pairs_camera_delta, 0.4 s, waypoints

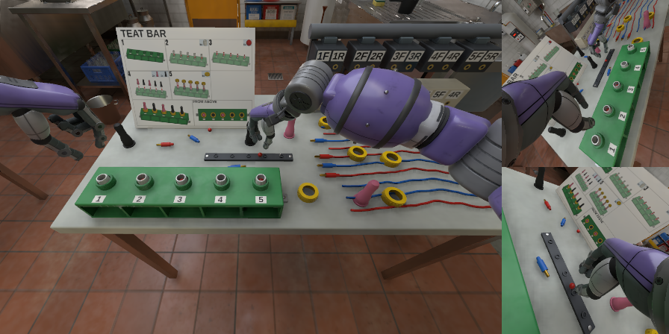R 30 -73 549, 1 65 76, -60 -61 52, 22, tips 15 28 125, 24 65 125, 7 65 125, -10 40 66. L -290 -35 345, -1 64 77, -65 58 -49, 11, tips 15 -28 124, 15 -65 125, 6 -44 74, -10 -40 66. Base. Head 0 50. Camera 1244, 0 -64 -77

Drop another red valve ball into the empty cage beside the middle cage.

R: position x=+0 y=+31 z=+37 rotation rx=+0.0 ry=-0.4 rz=+0.3 grip=+1 thumb thumb_x=+0 thumb_y=+0 thumb_z=+0 index index_x=+0 index_y=+0 index_z=+0 middle middle_x=+0 middle_y=+0 middle_z=+0 ring ring_x=+0 ring_y=+0 ring_z=+0 | L: position x=+0 y=+0 z=+0 rotation rx=+0.0 ry=+0.0 rz=+0.1 grip=+1 thumb thumb_x=+0 thumb_y=+0 thumb_z=+0 index index_x=+0 index_y=+0 index_z=+0 middle middle_x=+0 middle_y=+0 middle_z=+0 ring ring_x=+0 ring_y=+0 ring_z=+0 | base forward=+0 left=+0 turn_left=+0.0
